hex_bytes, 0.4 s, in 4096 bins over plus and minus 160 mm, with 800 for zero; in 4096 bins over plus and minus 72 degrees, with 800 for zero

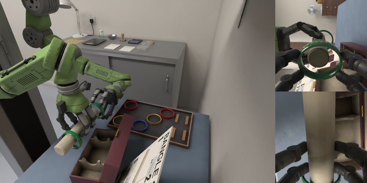R -201 395 404, -1 100 -1, 95 0 -33, 32, tips 18 -24 146, 18 24 145, -18 24 145, -18 -24 145. L -160 405 518, -33 -1 -94, 0 100 -1, 59, tips 19 36 147, 18 -39 146, -18 -35 147, -18 32 147. Base. Camera 536, -1 53 85, 100 1 0

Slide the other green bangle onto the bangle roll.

800800800800800800DB98008008008008008008008008008008008007ED82CA62800800800A60800800800800800800800800800800800800800800800
